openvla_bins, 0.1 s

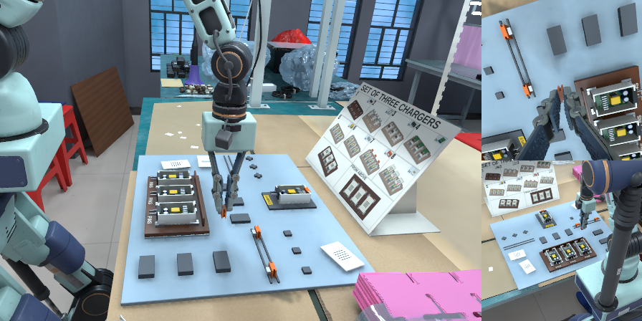R -34 82 765, -7 91 41, -98 2 -21, 8. Base. Camera 489, 8 -91 -41

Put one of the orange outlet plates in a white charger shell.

114 124 135 128 128 128 10 128 128 128
